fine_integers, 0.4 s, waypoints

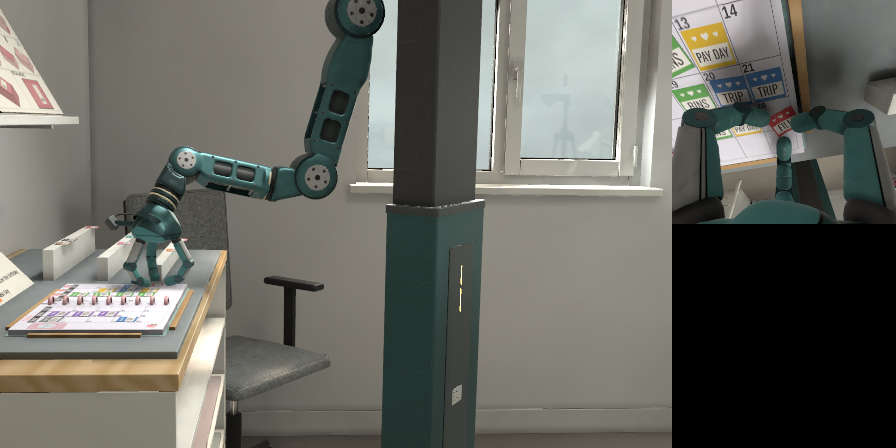R 332 316 884, 3 -3 -100, -9 -100 2, 29, tips 0 -26 137, 15 9 133, -21 12 137. Base. Camera -798 1478 1205, 52 -84 -12, -85 -53 2
33167,31649,88385,31136,-1389,477,2861,0,-2643,13660,1509,871,13314,-2076,1199,13702,0,0,0

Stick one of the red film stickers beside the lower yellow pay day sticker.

33273,31480,88785,31147,-1533,457,1497,0,-2147,13403,1472,881,13296,-1379,700,13202,-57,0,2
